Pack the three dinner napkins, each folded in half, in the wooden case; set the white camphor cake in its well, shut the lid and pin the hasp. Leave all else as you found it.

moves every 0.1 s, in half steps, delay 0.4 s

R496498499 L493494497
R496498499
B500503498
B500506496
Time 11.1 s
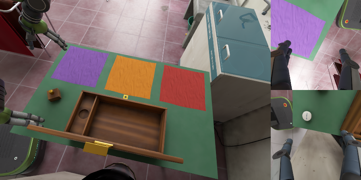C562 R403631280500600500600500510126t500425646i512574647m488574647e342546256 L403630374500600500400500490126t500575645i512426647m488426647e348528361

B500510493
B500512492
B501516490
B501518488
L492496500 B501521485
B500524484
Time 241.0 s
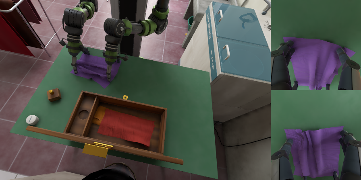C562 R431663380500600501526499597126t500427645i512572647m488572646e435636478 L477663368500600501475501403118t500568647i512432647m488433647e542637439

Rt500504502 L500504500
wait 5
L501504502500500500500
Rt500504501
hold
hold
R501496502 L501498502
R501492502 L501492502
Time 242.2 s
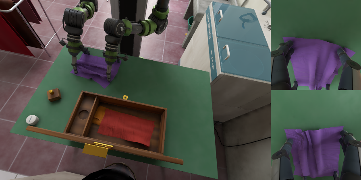C562 R431663380500600501526500597126t500427646i512572647m488572646e434636478 L477663368500600500474500403120t500569646i512432647m488432647e542637439

R501490502500500500500
Rt500502501 Lt500504499i500496499m500496499
Rt500498500
Rt500497499 Lm500497500
Rt500497499 Lt500501500i500499500
hold
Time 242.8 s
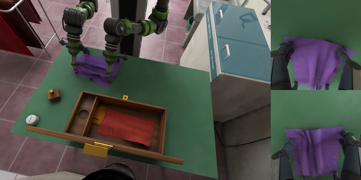C562 R431662380500600501526499597125t500430647i512572647m488572646e434636478 L477663368500600501475501403122t500571646i512431647m488431647e542637439

R501496502t500507499i500492500m500491500 L500494500t500491500i500509500m500509500
R501488502t500511500i500488500m500488500 L500484500t500487500i500512500m500512500
R500482500t500511500i500489500m500488500 L499478498t500488500i500511500m500511500
R499484498t500511500i500489500m500489500 L500480496t500488500i500511500m500511500
R501490497t500511500i500489500m500488500 L498484492500502500500t500488500i500512500m500511500
R500496496t500511500i500489500m500490500 L497490488t500488500i500511500m500511500
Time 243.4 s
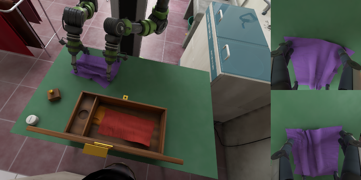C562 R431662380500600501526499597119t500431646i512568647m488567647e434636478 L477662368500600501475501403118t500568646i512433647m488433647e542637439

Rt500503500i500498500m500497500 L496492489t500488500i500511500m500511500
R500500496t500501500i500499500m500498500 L496494489500502500500t500488500i500512500m500511500
R500500496t500503500i500498500m500497500 L496494489t500488500i500512500m500511500
R501498495t500510500i500492500m500492500 L496494486500502500500t500488500i500512500m500511500
R500498496t500500499i500500499m500499500 L496496486t500488500i500512500m500512500
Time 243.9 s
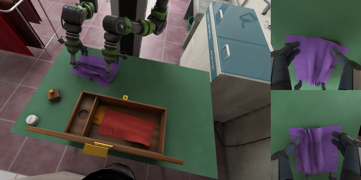C562 R431660379500600501526499597084t500449646i512550647m488550647e435636476 L477659366500600501474501404078t500548646i512452647m488452647e539637437

R500498496t500506500i500495500m500496500 L496496486500502500500t500495500i500511500m500512500
R500500496t500497500i500501500m500503500 L496494489t500495500i500505500m500506500
R500500496 L496494489t500499500i500501500
R500500496 L496494489500502500500t500494499i500503499m500503499
R500498496 L496496489t500497500i500503500
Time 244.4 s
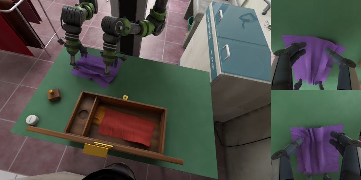C562 R431660378500600501526499597077t500453646i512547647m488545647e435636474 L476658363500600501473501404044t500531646i512470647m488469647e537637434

R501500497 L498496492t500494499i500505499m500505499
R501502497 Lt500499500i500500501m500501500
R501508497 Lt500501500i500499500
R502514499 Li500499500
R502518499
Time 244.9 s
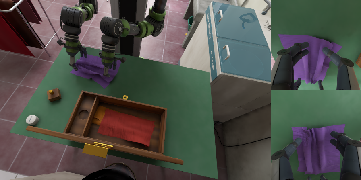C562 R431660376500600501526499597079t500451646i512547647m488548647e435636473 L475657360500600501471501404035t500526645i512474646m488474646e535636432

R501518502
R501514502
hold
hold
Ri500501500
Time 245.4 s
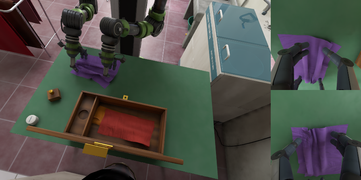C562 R431663376500600501526499597079t500451646i512547647m488548647e435636474 L475657360500600501471501404035t500527645i512474646m488474646e535636432

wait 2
Rt500490500i500511500m500510500
Rt500479499i500522499m500521499
Rt500468496i500532497m500532497
Rt500473495i500529496m500523497
Rt500480494m500509499
Rt500495499i500499501m500499501
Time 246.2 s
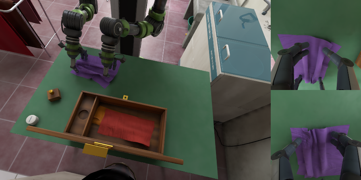C562 R431663376500600501526499597087t500447646i512550647m488551647e435636474 L475657360500600501471501404035t500527645i512474646m488474646e535636432

Rt500506503i500493503m500497502
Rt500509505m500497502
Rt500507503m500496501
Rt500505502i500497501m500497501
Rm500497501
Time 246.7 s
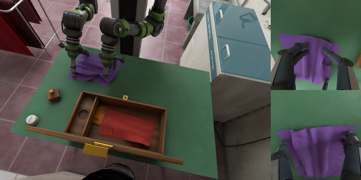C562 R431664376500600501526499597126t500416641i512579645m488577645e435636474 L475657360500600501471501404035t500527645i512474646m488474646e535636432

Rt500504501
Ri500498501
Rt500503501
hold
R501502502
hold
Ri500498500
hold
Ri500497501
Ri500498501
Rt500502502
Rm500499501
R501504502
Ri500499500
Rt500502500
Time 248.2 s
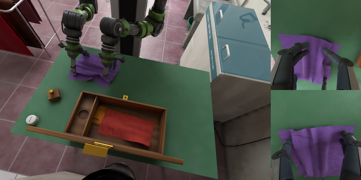C562 R431663376500600501526499597126t500425645i512573647m488574647e435636474 L475657360500600501471501404035t500527645i512474646m488474646e535636432

Rm500499500
Rt500501500i500500501
Rt500501500i500500501m500499500
Rm500499500
hold
hold
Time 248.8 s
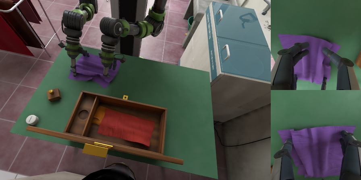C562 R431663376500600500526500597126t500426646i512573646m488574647e435636474 L475657360500600501471501404035t500527645i512474646m488474646e535636432

R502488503t500508500i500492500m500492500
R502474503t500512500i500489499m500488500
R501462502t500512500m500489500
R501460502t500511500i500491499m500490500
R500470500t500511500i500489500m500489500
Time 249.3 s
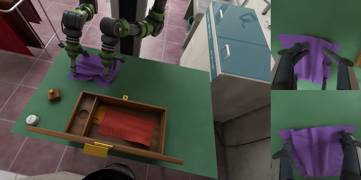C562 R431663376500600501526499597126t500427646i512572648m488571647e435636474 L475657360500600501471501404035t500527645i512474646m488474646e535636432

Rt500511500i500488500m500489500 L499500503
R500494500t500511500i500488500m500490500
R500498500500502500500t500511500i500489500m500489500 L499500503500502500500
Rt500511500i500488500m500489500
R502500499t500511500i500488500m500489500
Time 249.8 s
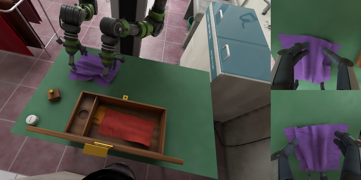C562 R431657376500600501526499597090t500446646i512553647m488553647e435637471 L475657360500600501471501404035t500527645i512474646m488474646e535636432

Rt500511500i500488500m500489500 L499500503
R502500499500502500500t500512500i500488500m500488500
Rt500504500i500497500m500496500
Rt500507498i500494499m500494499 L499498503
R500500500t500504500i500496500
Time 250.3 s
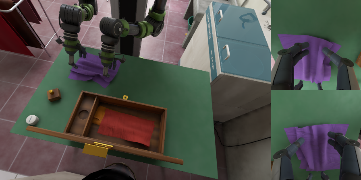C562 R431657375500600501527499596060t500461646i512538647m488539647e435637471 L474657360500600501471501404035t500527645i512474646m488474646e535636432

R502500499500502500500t500505499i500497499 L499498503
Rt500509498i500493499m500493499
Rt500501500i500499500m500499500 L499500503
R500500500t500506499i500495499m500495499 L499500503
R500500500500502500500t500496502i500501501m500500501 L499500503500502500500
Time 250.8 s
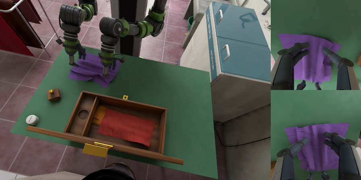C562 R431657375500600501528499596039t500472645i512528646m488529646e435637470 L474657360500600501471501404035t500527645i512474646m488474646e535636432

Rt500497501
R502498499 L499500503
hold
R502500499500502500500 L499498503
R500500500 L499498503
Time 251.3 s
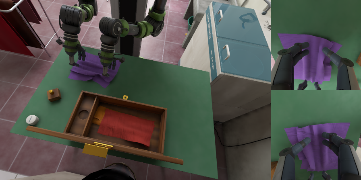C562 R431657375500600501529499596034t500475645i512525646m488525647e435637470 L474657361500600501470501405035t500527645i512474646m488474646e535636432

R500500500
R500500500 L499502503
R500504500 L499504503
R500512500500502500500 L499512503
R501518502 L501518502
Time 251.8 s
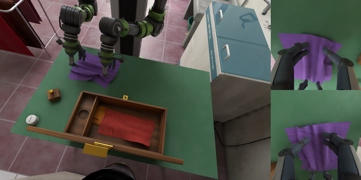C562 R431657374500600501530499595035t500473646i512526647m488526647e435637469 L473657361500600501470501405035t500527645i512474646m488474646e535636432

R501524502 L501524502
R501524502 L501526502
R501524502 L501524502
R501520502 L501520502
hold
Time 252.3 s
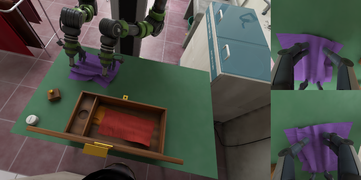C562 R431659374500600501531499595035t500473646i512526647m488526647e435637470 L473659361500600501470501405035t500527645i512474646m488474646e535636433

hold
hold
Rt500504500i500495500m500496500 Lt500497500i500504500m500504500
Rt500505500m500495500 Lt500493500i500507500m500507500
Lt500495499i500504499m500504499
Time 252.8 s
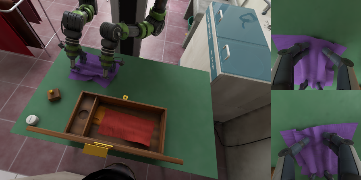C562 R431663374500600501531499595035t500473645i512526647m488526647e435636471 L473663361500600501470501405035t500527645i512474646m488474646e537636434

R501506502t500505500i500499500m500494500 Lt500489497i500509498m500508498
R501506502502500499500t500505500m500495500 Lt500486495i500513497m500511497
Rt500505500m500495500 L500502500502500499500i500512497
Rt500501500m500499500 Lt500491497i500509498m500508498
Rt500507497i500493498m500495498 L501500502t500494499i500507499m500506499
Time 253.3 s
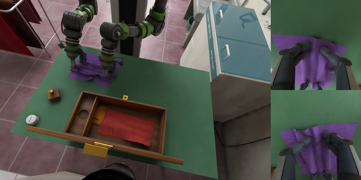C562 R431663374500600501531499595029t500477646i512525647m488521647e435637471 L473663361500600501470501405024t500520644i512478646m488480646e537636434

Rt500512496i500488497m500492497
R502506503t500516494i500485496m500489496 Li500505499m500504500
Lt500499501i500503500m500501501
Rt500507497i500490497m500494498 Lt500501501i500501500m500499501
Rt500504499i500493499m500495499 Lt500502502i500500501m500498501
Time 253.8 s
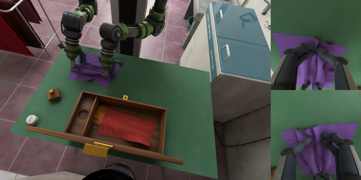C562 R431663374500600502531498595018t500484644i512524646m488514645e435637471 L473664361501600502470502405000t500507641i512490644m488492643e536636433

Rt500502500i500497500m500496499 Lt500502502i500499501
Rt500500501i500500501m500497500 Lt500503502m500497502
Rt500499502i500502502m500499501 Li500498501
Rt500499502i500503502
Rt500499501 Lt500503502i500506499m500505499
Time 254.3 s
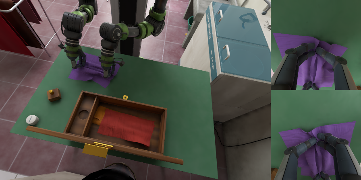C562 R431664374501600502531498595000t500493641i512510643m488509644e435637471 L473664361501600502470502405001t500509643i512490645m488491644e536636433

R501502502t500499501m500500501 Lt500494501
Rt500498501i500503501 Lt500495501i500505499
Rt500497501m500501501 Lt500495501
Ri500503501 Lt500492499
Rt500497501i500503501m500502501 Lt500491498
Rt500497502 Lt500490495
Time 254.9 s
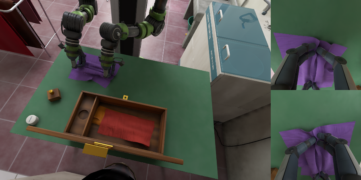C562 R431664374501600502531498595001t500491643i512511645m488508645e435636471 L473663361501600502470502405000t500509645i512494645m488494645e536636433

Ri500503502 Lt500493495
Lt500497497
R501504502503500501500i500503501m500502501 Lt500499497
Rm500501501
Ri500503501 Lt500497497
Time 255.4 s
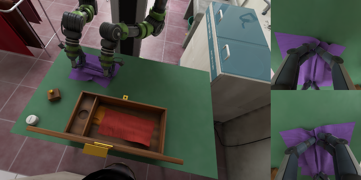C562 R431664374501600502531498595003t500491644i512512645m488508645e435637471 L473663361500600502470502405000t500506646i512493645m488494645e536636433

Lt500495497
Lt500497499
Lt500497500
Ri500494500m500496499 Lt500498500
Rt500505501 Lt500497500
Ri500493499 Lt500495499
Rt500505501i500493498 Lt500493499
Rt500507500 Lt500492498
Rt500507498 Lt500491497
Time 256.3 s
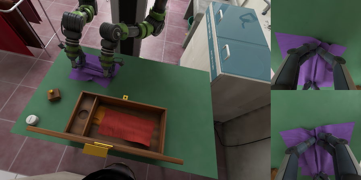C562 R431663374500600503531497595002t500490644i512512646m488507645e435637470 L473663361501600502470502405000t500508645i512495644m488495644e536636433

Rt500508496 Lt500491496
Rt500506496 Lt500492495
Rt500503496 Lt500494495
Rt500502497 Lt500495496
Rt500503497 Lt500498499
Rt500505497 Lt500499500
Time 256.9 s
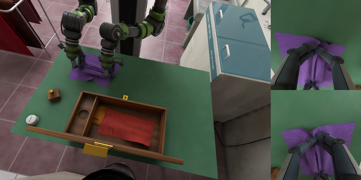C562 R431663373500600502531498595000t500494645i512507645m488506645e435637470 L473663361500600502470502405000t500506645i512493645m488493645e536636433

Rt500507497
Rt500509497
Rt500509498 Lt500496499
R500502504t500508499 L501502502t500495499
R500500504 L501500502t500494498
R501498506t500508498 L501496502t500493498
R503492505t500508497 L502490503
R502484503500500500500t500508496 L500482504t500497499
R503474501498500501500t500502498 L499472503t500499499
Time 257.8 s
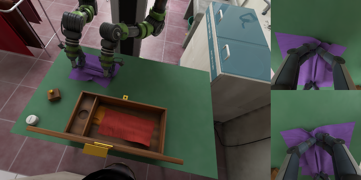C562 R431663374500600502531498595000t500493645i512507645m488506645e435637470 L473663361501600502470502405000t500507645i512494645m488494645e536636433

R503464501t500500499 L498464501498500501500t500500499
R504456500496498500500t500499500 L498456501
R503454501 L498454504497500502500
R503456501 L498456504
R503464501498500501500 L499464503
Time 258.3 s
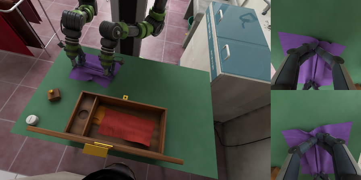C562 R431661374500600502531498595000t500495645i512507645m488507645e435637469 L473660361501600502470502405000t500506645i512493645m488493645e535636432

hold
R503490501
hold
hold
hold
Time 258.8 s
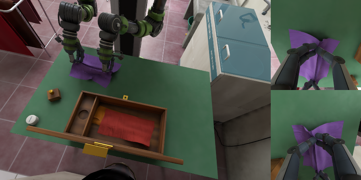C562 R432653374500600501530499595000t500494645i512506645m488506645e435637467 L473652361500600500470500405000t500507644i512494645m488494645e533636431

R500484500498500501500 L499484498496500500500
R500468496494500501500 L500468496494500501500
R502448487492500502500 L503450489492500502500
R507440480492498502500 L508440482492498502500
R515438466492496502500 L516436472492496502500
R525440455492494502500 L526438461492494502500
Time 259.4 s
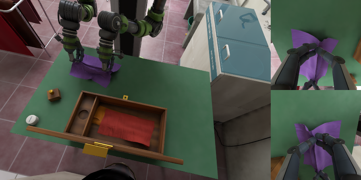C562 R432650374500600500530500595000t500493645i512506645m488506645e435637465 L473650361500600499470499405000t500507644i512494645m488494645e533636430

R539446447492494502500 L541446455494492501500
R555456444495494503500 L558458452494490501500
R577470446497494502500 L578470454496486500500
R593482450498494501500 L596482458497482499500
R606490452 L608492460500478500500
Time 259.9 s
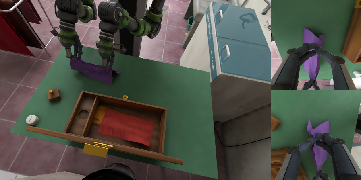C562 R434638367498600494528506596000t500493645i512506645m488506645e436637454 L475638355498600494472494404000t500507644i512494645m488494645e529635425

R613496455499496498500 L614496461500478500500
R614498454499496498500 L617498462500478500500
R614498454499494498500 L617498462499478498500
R612498453 L614500461499478498500
R607498453499496498500 L607500458499478498500
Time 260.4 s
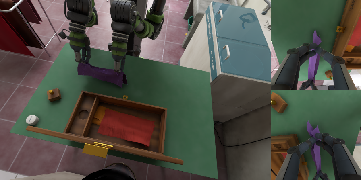C562 R449634357497600492524508597000t500493645i512506645m488506645e440635443 L490633346498600492482492402000t500507644i512494645m488494645e531635423

R596498451 L596500455499478498500
R582498450 L581498452499480498500
R565498453500498500500 L563498454499484498500
R547500458 L547498458499486498500
R529500474 L529498474
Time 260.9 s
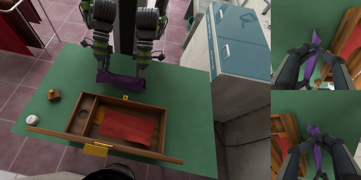C562 R475633345498600492521508597000t500493645i512506645m488506645e451629429 L517633337499600492499492400000t500507644i512494645m488494645e537635421

hold
hold
hold
hold
hold
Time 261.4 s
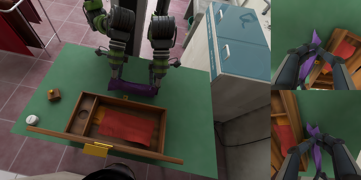C562 R487634336498600492520508598000t500493645i512506645m488506645e457625422 L528633328501600492510492401000t500507644i512494645m488494645e538634416

hold
hold
R497498502 L497498502
L495498503
hold
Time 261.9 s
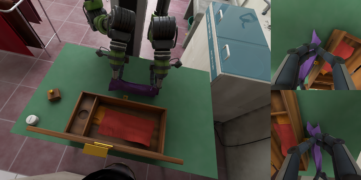C562 R487633336498600492520508598000t500493645i512506645m488506645e457625423 L529633328501600491510491401000t500507644i512494645m488494645e538634416

hold
hold
hold
R495500487 L495498487
R490500471 L492498470501502502500
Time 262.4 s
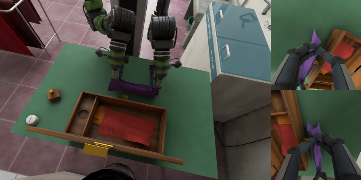C562 R486633336498600492520508598000t500493645i512506645m488506645e456625422 L528633328501600491510491401000t500507644i512494645m488494645e538634416

R486500453502500499500 L488500452
R483500440 L485502439503502501500
R482502430503500498500 L483504431503502501500
R482506425 L482506425504502500500
R483512424504500500500 L482512422504504500500
R483518424506500499500 L483518424505504501500
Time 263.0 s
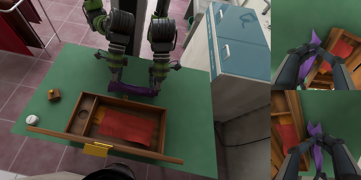C562 R485634331498600493520508598000t500493645i512506645m488506645e457623418 L527633322500600492509492401000t500507644i512494645m488494645e537632410

R483526427506500499500 L485526427507504500500
R483534431505500497500 L486534432505502501500
R485542439503500498500 L487542438504502500500
R487546443 L485546444
R488550449 L487548447
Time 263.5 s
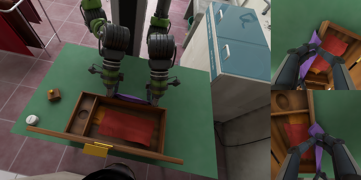C562 R482636317499600496520504598000t500493645i512506645m488506645e457617409 L524636308500600496507496400000t500507644i512494645m488494645e535627399

R488550452496500500500 L488550452496502500500
R490548455 L489546453494500501500
R490542455491500501500 L488542456491500501500
R489532458489500502500 L489532458490500499500
R489524458488500503500 L489524458487500498500
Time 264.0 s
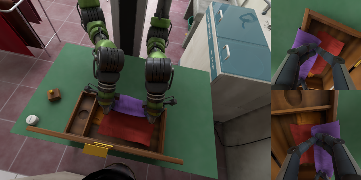C562 R479646302499600500520500598000t500493645i512506645m488506645e456609399 L521646293500600500506500400000t500507644i512494645m488494645e534622390

R488514460488500503500 L490514459486500499500
R490508459488500503500 L490508459486500499500
R490502459488500503500 L491504461487500501500
R491502461487500501500 L489500462488500500500
R491500466487500501500 L491500466488498500500
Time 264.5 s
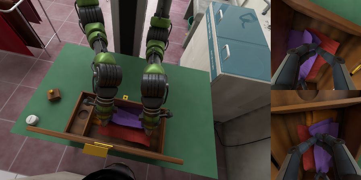C562 R477654292498600494520506598000t500493645i512506645m488506645e456605395 L519654283500600494506494400000t500507644i512494645m488494645e533620387

R492500475489498502500 L491498473490498499500
R495498484 L494500482493500500500
hold
hold
hold
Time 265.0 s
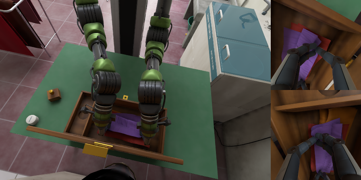C562 R475655284497599486520514597000t500493645i512506645m488506645e456602392 L517655275500599486506486401000t500507644i512494645m488494645e532618384

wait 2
R499488510 L499488510502500499500
R501478518503502498500 L501478518504500500500
R504466526506500499500 L504466526
R505458532508500498500 L505458532507500500500
R506454538509500499500 L506452538507500500500
